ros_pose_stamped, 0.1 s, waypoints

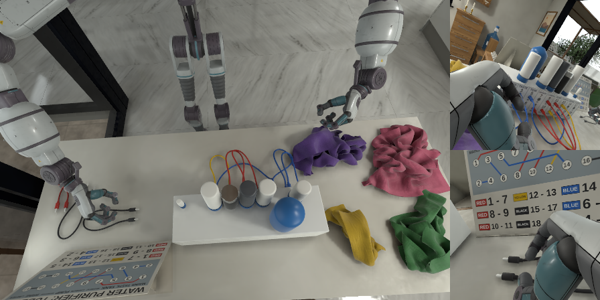R 731 -335 43, 1 70 -71, 100 -3 -1, 12, tips 24 35 133, 26 81 136, 9 55 93. L 476 479 189, 8 -90 -43, -98 -1 -18, 11, tips 24 -36 133, 26 -81 135, 9 -55 93. Base. Camera 952 131 970, -43 -2 -90, 6 100 -5
right_pose: {position: {x: 0.7309, y: -0.3354, z: 0.0429}, orientation: {x: -0.663, y: -0.645, z: -0.270, w: 0.268}}
right_gripper: {position: 0.0119}
right_thumb: {thumb_x: 0.0241, thumb_y: 0.0354, thumb_z: 0.1331}
right_index: {index_x: 0.0258, index_y: 0.0808, index_z: 0.1358}
right_middle: {middle_x: 0.0085, middle_y: 0.0546, middle_z: 0.0927}
left_pose: {position: {x: 0.4761, y: 0.4789, z: 0.1888}, orientation: {x: 0.563, y: -0.629, z: 0.430, w: 0.319}}
left_gripper: {position: 0.0111}
left_thumb: {thumb_x: 0.0243, thumb_y: -0.0361, thumb_z: 0.1331}
left_index: {index_x: 0.0259, index_y: -0.0805, index_z: 0.1351}
left_middle: {middle_x: 0.0088, middle_y: -0.0546, middle_z: 0.0930}
base: {forward: 0.0000, left: 0.0000, turn_left: 0.000}

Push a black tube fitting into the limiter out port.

right_pose: {position: {x: 0.7308, y: -0.3353, z: 0.0428}, orientation: {x: -0.664, y: -0.645, z: -0.269, w: 0.267}}
right_gripper: {position: 0.0121}
right_thumb: {thumb_x: 0.0235, thumb_y: 0.0356, thumb_z: 0.1331}
right_index: {index_x: 0.0259, index_y: 0.0803, index_z: 0.1358}
right_middle: {middle_x: 0.0085, middle_y: 0.0543, middle_z: 0.0925}
left_pose: {position: {x: 0.4760, y: 0.4794, z: 0.1889}, orientation: {x: 0.566, y: -0.629, z: 0.430, w: 0.317}}
left_gripper: {position: 0.0113}
left_thumb: {thumb_x: 0.0240, thumb_y: -0.0351, thumb_z: 0.1329}
left_index: {index_x: 0.0255, index_y: -0.0804, index_z: 0.1351}
left_middle: {middle_x: 0.0088, middle_y: -0.0551, middle_z: 0.0923}
base: {forward: -0.0002, left: 0.0004, turn_left: 0.000}
